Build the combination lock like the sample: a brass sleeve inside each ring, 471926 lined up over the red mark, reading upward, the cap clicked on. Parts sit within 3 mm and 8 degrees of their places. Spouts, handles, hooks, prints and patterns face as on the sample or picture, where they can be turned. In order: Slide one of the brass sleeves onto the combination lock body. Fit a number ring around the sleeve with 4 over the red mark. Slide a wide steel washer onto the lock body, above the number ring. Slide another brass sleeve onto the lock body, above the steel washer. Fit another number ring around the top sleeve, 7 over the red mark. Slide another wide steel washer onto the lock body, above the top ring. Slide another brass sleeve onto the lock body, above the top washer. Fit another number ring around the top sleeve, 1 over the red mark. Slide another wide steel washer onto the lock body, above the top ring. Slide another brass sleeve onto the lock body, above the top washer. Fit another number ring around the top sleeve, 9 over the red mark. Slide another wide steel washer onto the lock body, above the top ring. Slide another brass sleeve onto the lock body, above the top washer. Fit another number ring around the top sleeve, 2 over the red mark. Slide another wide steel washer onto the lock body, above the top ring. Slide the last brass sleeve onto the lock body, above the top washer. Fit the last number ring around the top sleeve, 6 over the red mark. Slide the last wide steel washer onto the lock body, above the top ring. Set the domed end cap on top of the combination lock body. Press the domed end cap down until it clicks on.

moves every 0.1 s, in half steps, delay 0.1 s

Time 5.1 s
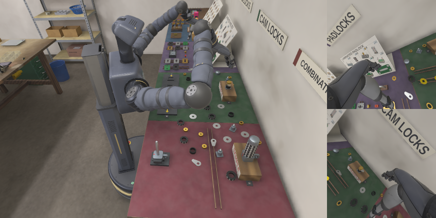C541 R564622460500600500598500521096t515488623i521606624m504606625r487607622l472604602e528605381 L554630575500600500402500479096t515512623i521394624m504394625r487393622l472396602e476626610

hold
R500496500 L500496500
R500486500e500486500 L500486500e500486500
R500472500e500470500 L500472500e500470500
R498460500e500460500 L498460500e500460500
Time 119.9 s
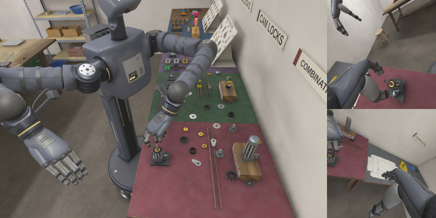C541 R427622327500600500585500447096t515488623i521606624m504606625r487607622l472604602e345584388 L488653375500600500580500560049t515485624i524422625m507421625r490459562l479461556e548598456

L498482501l500500502e497490499
Lr500500502e500498500
Lr500501501l500500502
Lr500501501l501500502
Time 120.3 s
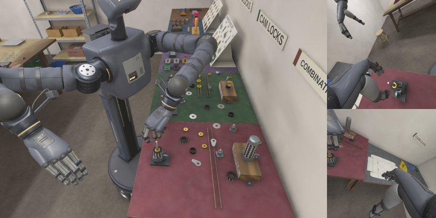C541 R427622327500600500585500447096t515488623i521606624m504606625r487607622l472604602e345585388 L488648375500600500580500560049t515485624i524422625m507421625r490459565l478461558e548594456

hold
Lt500503501i499496501m499505498
Lt500511502i497487502m498517489
Lt500520500i495479500m499530471
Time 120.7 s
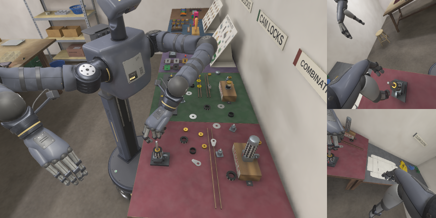C541 R427622327500600500585500447096t515488623i521606624m504606625r487607622l472604602e345585388 L488648375500600500580500560051t515487625i523419626m506425624r490460566l479461560e548595456

Lt500522498i494479497m501528459
Li494487496m501514466
Lt500508498m501505480
Lm500501492
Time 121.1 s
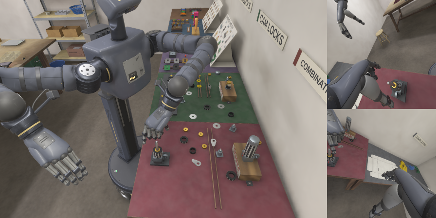C541 R427622327500600500585500447096t515488623i521606624m504606625r487607622l472604602e345585388 L488648375500600500580500560070t515511623i516396624m506455580r490460566l479461560e548595456

Li500499500
hold
hold
L502500504t500497501i500502501
L511506517t500486502i500516502
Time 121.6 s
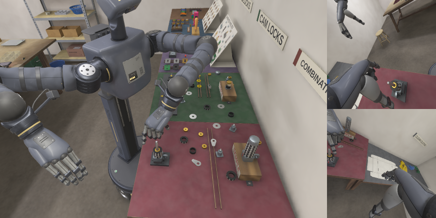C541 R427622327500600500585500447096t515488623i521606624m504606625r487607622l472604602e345585388 L488648375500600500580500560072t515512623i515394623m506456575r490460566l479461560e548595456

L524514530t500484500i500518498
L535524547501502502500t500487498i500513496
L544530563t500492493i500511485
L552536574504502503500t500489486i500510485e545516569
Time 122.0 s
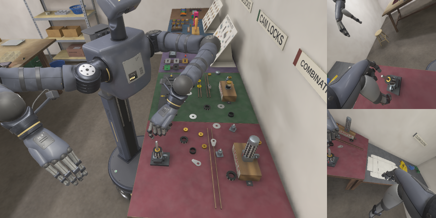C541 R427622327500600500585500447096t515488623i521606624m504606625r487607622l472604602e345585388 L494652383500600500580500560045t515495623i515413621m506456575r490460566l479461560e553597462

L558538580504504503500t501490485i500503492e544520576
L557538583504504503500t500496491i501502496e542522584
L557540583504504503500t499499498i500502499m500500499
L558538580t500491499i502510496m500500497r500500498l500500498
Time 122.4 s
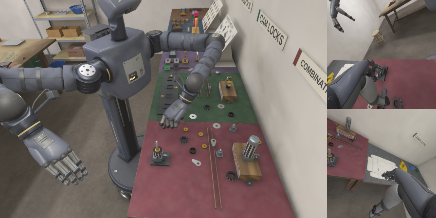C541 R427623327500600500585500447096t515488623i521606624m504606625r487607622l472604602e345585388 L506661401498600502581500558031t516485608i516422609m506456575r490460566l479461560e563601479

L558538580503502501500t500496499i500503499m500500499r500500499l500500499
L557540583505504502500t501500498i500498500m500500501r500500501l500500501e517522589
L557540583t500504499l500500501e512516587
L556540581503504501500e505520584
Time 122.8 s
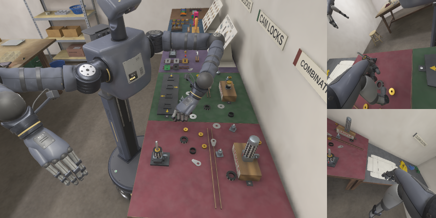C541 R428622327500600500585500447096t515488623i521606624m504606625r487607622l472604602e345585388 L519669419497600504583500556026t516482607i516425607m506456574r490460566l479461559e568608499

L556540581504504503500e500524582
L552536574e496516575
L547534565503502501500
L535532547
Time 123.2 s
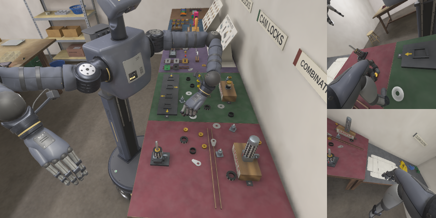C541 R428622327500600500585500447096t515488623i521606624m504606625r487607622l472604602e345585388 L531678437495600506584501555029t516483607i516423608m506456574r490460566l479461560e568612518

L522528531503502501500
L511520517
L506512506
L503506501
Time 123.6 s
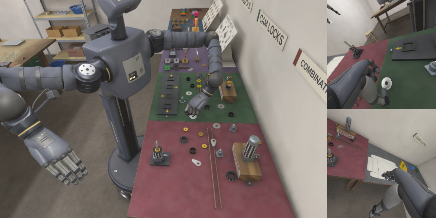C541 R428622327500600500585500447096t515488623i521606624m504606625r487607622l472604602e345585388 L535684443495600507585501553029t516484607i516423608m506456574r490460566l479461560e567615525

hold
hold
L500512500
L500526500
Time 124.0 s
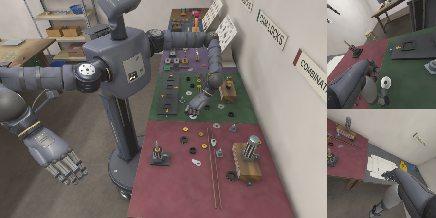C541 R427622327500600500585500447096t515488623i521606624m504606625r487607622l472604602e345585388 L536684443495600507584500553029t516484607i516423608m506456574r490460566l479461560e567615525

L500528500
L500524500
L500520500
L500516500
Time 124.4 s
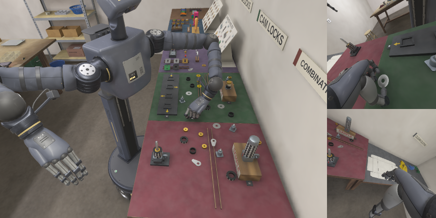C541 R428622327500600500585500447096t515488623i521606624m504606625r487607622l472604602e345585388 L536690443495600507585500553029t516484607i516423608m506456574r490460566l479461560e567618524

hold
hold
Lt500496500i500504500
Lt500495500i500505500
Lt501494500i501505500
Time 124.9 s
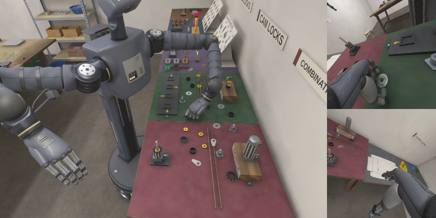C541 R427622327500600500585500447096t515488623i521606624m504606625r487607622l472604602e345585388 L536691443495600507584500554028t516483607i516424608m506456574r490460566l479461560e567619524

Li501505500
Li501505500
Lt500503500i500501500
Lt499499499i500503499m500500499r500500499l500500499
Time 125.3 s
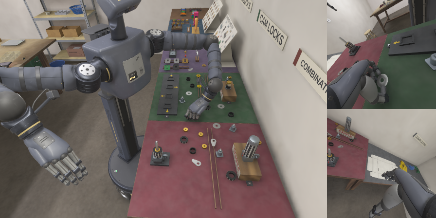C541 R427622327500600500585500447096t515488623i521606624m504606625r487607622l472604602e345585388 L536691443495600507584500554021t517479607i517430608m506456574r490460566l479461560e567619524

Lt500495498i501505498m500500497r500500497l501500497
Lt500491498i501509497
Lm500500497r500500497l501499497
Lm500500497r500500497l501500497
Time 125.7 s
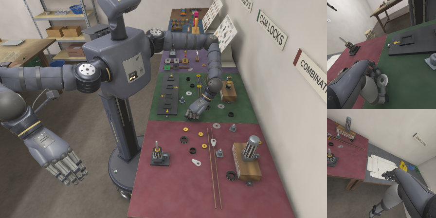C541 R427622327500600500585500447096t515488623i521606624m504606625r487607622l472604602e345585388 L536692443495600507584500554021t517479607i517430608m506456572r490460564l479461557e567619524

Lm500500497r500500497l500500498
Lm500500497r500500497l500500498
hold
L500494500m500500497r500499497l500499498
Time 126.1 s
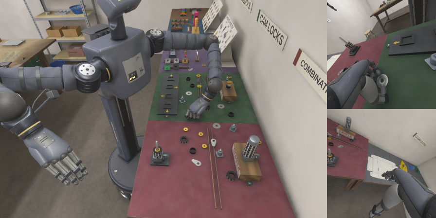C541 R427622327500600500585500447096t515488623i521606624m504606625r487607622l472604602e345585388 L536691443495600507584500554021t517479607i517430608m506456568r491460560l479460554e567619524

L500486500e502488499
L497474499m501500497l500499498e503480501
L493464492m501499497r499499499
L481456474
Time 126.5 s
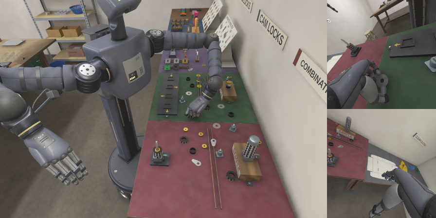C541 R428622327500600500585500447096t515488623i521606624m504606625r487607622l472604602e345585388 L535687443495600507584500554021t517479607i517430608m507456565r491459558l479459552e567616524

L469452456
L457454439r500499499l500499499
L451458427e506478424
L447460424
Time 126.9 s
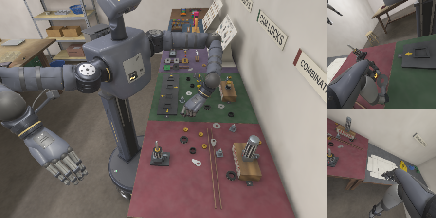C541 R428622327500600500585500447096t515488623i521606624m504606625r487607622l472604602e345585388 L528677432495600507585500553021t517479607i517430608m507455563r490458557l478458551e568613516

L447460424
L447460424500500500500
L447462424e487476414
L447462424
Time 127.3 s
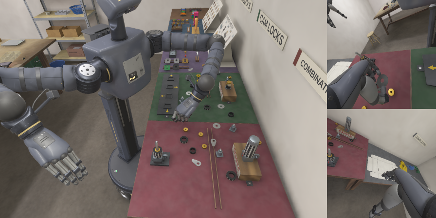C541 R428622327500600500585500447096t515488623i521606624m504606625r487607622l472604602e345585388 L516668415495600508585500553021t517479607i517430608m507455563r490458556l478458551e568609496

L447462424
L448462426
L448460426500500500500e464480417
Re500500500 L447462424e458476420
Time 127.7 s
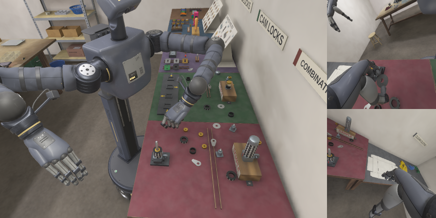C541 R427622327500600500585500447096t515488623i521606624m504606625r487607622l472604602e345585388 L504660398495600508585500553021t517479607i517430608m507455563r490458556l478458551e562605478

L448464426e454480425
L451466431e453488432
L457466439e456484444
L468476454e463488458
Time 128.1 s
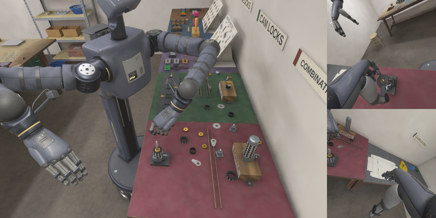C541 R427622327500600500585500447096t515488623i521606624m504606625r487607622l472604602e345584388 L493652381495600509585500553021t517479607i517430608m507455563r490458556l478458551e552600461

L477482467
L487488480
L492496490
L498498496
